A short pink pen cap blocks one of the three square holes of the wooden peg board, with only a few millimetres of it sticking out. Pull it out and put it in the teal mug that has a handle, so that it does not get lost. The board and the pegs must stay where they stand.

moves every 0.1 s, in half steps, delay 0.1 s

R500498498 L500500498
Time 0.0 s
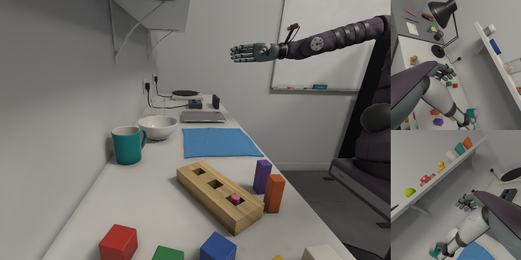C520 R551493460421519441439493579114t515476637i521609641m504609641r487610636l472611618e699468453 L570478312416521549539461583114t515524637i521391641m504391641r487390636l472389618e705467354

Rm500498500
Ri498500500m500476498r500488501l500497502
Ri496500500m501444479r501451491l498472508
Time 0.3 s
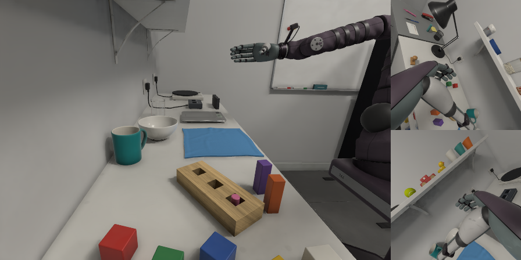C520 R551493460421519441439493579114t515476637i521609641m504607641r487609636l472611618e699468453 L569478312416521549539461583114t515524637i521391641m504391641r487390636l472389618e705467354

Ri495500500m502435453r502430464l501433494
Ri496500500m502458448r503444438l505427459
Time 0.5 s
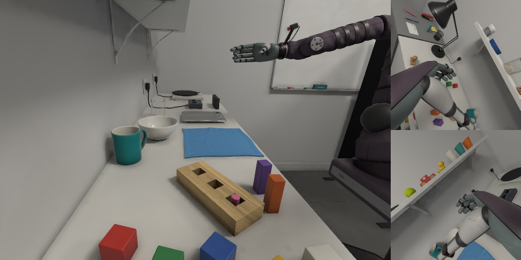C520 R551493460421519441439493579103t515476637i519609641m504577635r488588636l471601623e699468453 L569478312416521549539461583114t515524637i521391641m504391641r487390636l472389618e705467354

Rm502485466r502475453l506459441
Rl504491458
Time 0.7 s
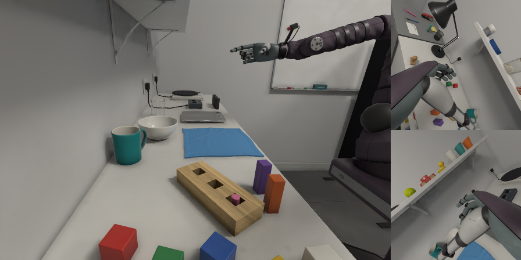C520 R551493460421519441439493579084t515475637i516609641m506538595r490536597l473540608e699468453 L569478312416521549539461583114t515524637i521391641m504391641r487390636l472389618e705467354

Rm500499495r501500492l502502482
Rt500501500i500499500l501501494
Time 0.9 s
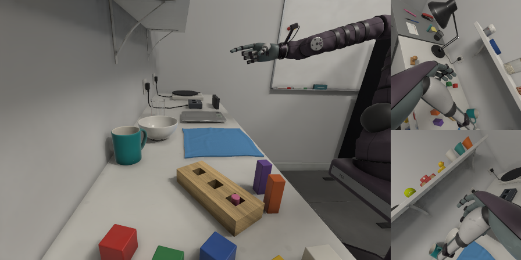C520 R551493460421519441439493579082t515475637i515609641m507536582r491532576l477531569e699468453 L569478312416521549539461583114t515524637i521391641m504391641r487390636l472389618e705467354

R496502487502496500500t500511502i500488500r500500496
R488506470506490499500t500514502i500488500
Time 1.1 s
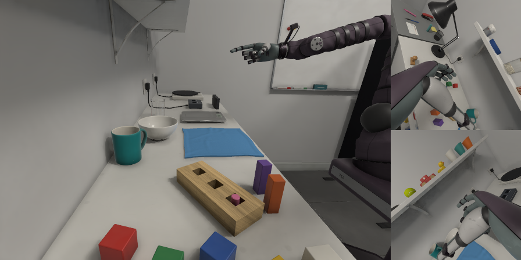C520 R551493460421519441439493579082t515475637i515609641m506535580r491532572l478531564e699468453 L569478312416521549539461583114t515524637i521391641m504391641r487390636l472389618e705467354

R478514443512480498500t500515502i500488500
R467520417518472497500i500488500 L502500498
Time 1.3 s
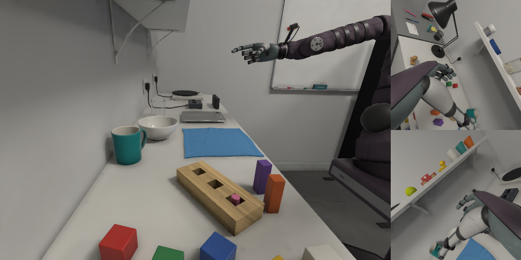C520 R551493458422520440438493578068t515484639i515599641m506535580r491532570l478532563e698468454 L569478312416521549539461583114t515524637i521391641m504391641r487390636l472389618e705467354

R459526396519466495500i500488499
R453528384521462494500i500488492
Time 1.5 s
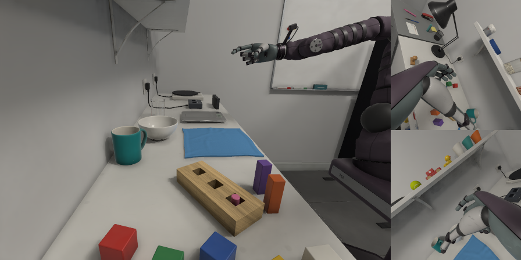C520 R548495452427523435432490573056t515492642i515592641m506535580r491532570l478532563e695468457 L569478312416521549539461583114t515524637i521391641m504391641r487390636l472389618e705467354

R452532379523460494500t500504498i500488486
R452534379526458495500t500508495i500496492e417504535
